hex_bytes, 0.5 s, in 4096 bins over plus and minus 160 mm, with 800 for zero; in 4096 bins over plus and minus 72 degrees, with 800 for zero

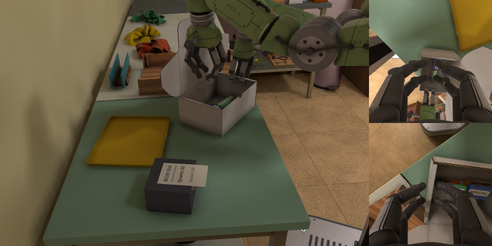R 172 519 1092, -10 99 5, -47 0 -88, 18, tips 18 -16 146, 18 18 147, -18 14 146, -18 -20 147. L 44 389 866, 7 99 12, -86 0 52, 13, tips 18 16 145, 18 -13 144, -18 -14 144, -18 14 144. Base. Camera 615, -3 54 84, 100 5 0

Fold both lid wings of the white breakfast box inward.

6F66DE39C7BE7DA523CB48007F08058008008008008128018008118017E2ADF7107FC8007F5CA98008368148007AB81D8007B0819800851819800800800
